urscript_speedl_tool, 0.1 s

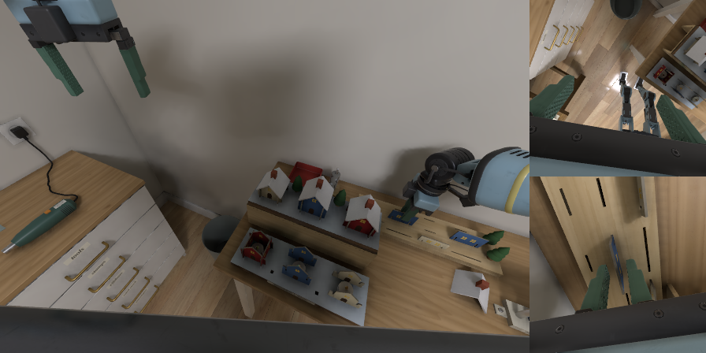R 439 550 368, 0 100 0, -42 0 -91, 24. L -266 154 355, 0 100 0, 100 0 -5, 110. Base. Camera 1415, 0 72 69, 100 0 0

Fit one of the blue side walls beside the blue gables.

speedl(in_tool([0.000, 0.001, 0.012, 0.00, 0.00, 0.00]), a=5) # right
rq_move(199) # right
speedl(in_tool([0.000, 0.000, 0.000, 0.00, 0.00, 0.00]), a=5) # left
rq_move(0) # left
set_base([0.000, 0.000, 0.00])
